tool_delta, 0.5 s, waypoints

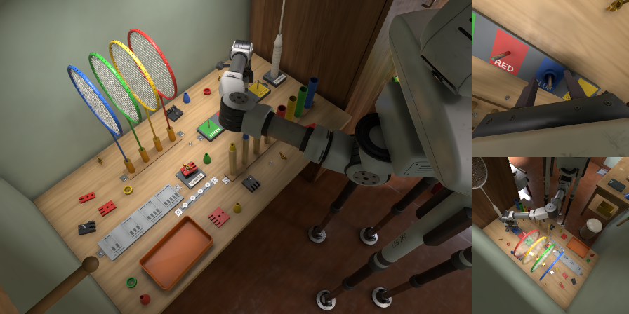R 22 1032 928, -1 100 0, -1 0 100, 52. Base. Camera 1092, 0 85 52, 100 0 0

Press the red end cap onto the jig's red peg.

R587544461500512500500 B500500500
